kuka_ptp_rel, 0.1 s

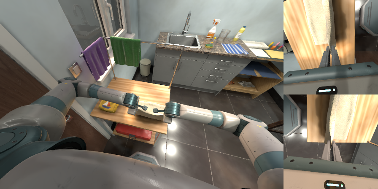R joints 53 29 -88 123 34 -95 1, 484 -77 940, 33 0 -94, 94 1 33, 7. L joints 59 39 -95 127 36 -86 2, 485 154 940, 33 1 -94, -94 0 -33, 7. Torso joints 901. Base. Head 14 52. Camera 129 19 1619, 59 15 -79, 24 -97 0

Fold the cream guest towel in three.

R: PTP_REL {A1 0.68, A2 -0.23, A3 0.84, A4 -2.23, A5 2.66, A6 0.83, A7 -1.79}
R: GRIP(7.4)
L: PTP_REL {A1 0.77, A2 -0.31, A3 0.70, A4 -2.32, A5 3.09, A6 1.04, A7 -2.16}
L: GRIP(7.9)
